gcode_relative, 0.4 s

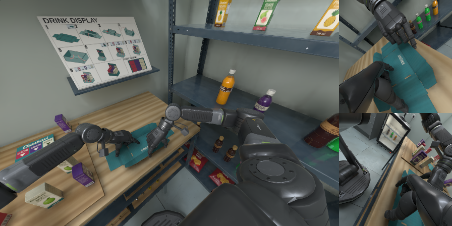R 356 -176 32, -1 -1 -100, -5 100 -1, 51, tips 16 1 124, 15 91 126, 6 44 74, -9 41 66, -21 39 60. L 463 -57 11, 0 0 -100, -7 100 0, 73, tips 15 13 123, 15 -107 123, 6 -43 75, -10 -40 66, -21 -39 60. Base. Head -34 40. Camera 75 -49 549, 62 -43 -66, -56 -83 2

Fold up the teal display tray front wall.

T1 G91 G1 X22.8 Y0.7 Z16.3 A0.0 B0.0 C0.0 S50.9
T2 G91 G1 X0.0 Y-0.3 Z0.0 A0.0 B0.0 C0.0 S69.7
T2 M100 (index) 0.4 1.0 -0.1
